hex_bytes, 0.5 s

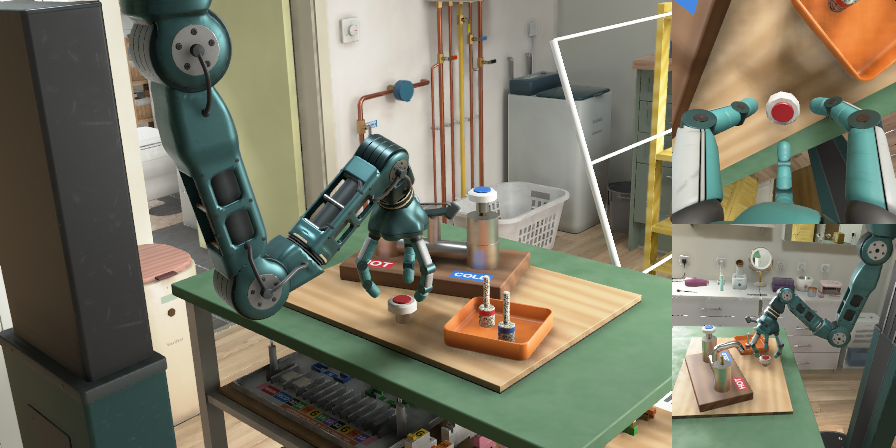R 72 553 1290, 0 100 0, -35 0 -94, 70, tips 0 -43 152, 37 21 153, -37 22 153. Base. Camera 631, -2 32 95, 100 6 0

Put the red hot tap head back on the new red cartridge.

7F77EB8AC80080080094F8008197FA7CB7DB7F982D7E07F9800800800
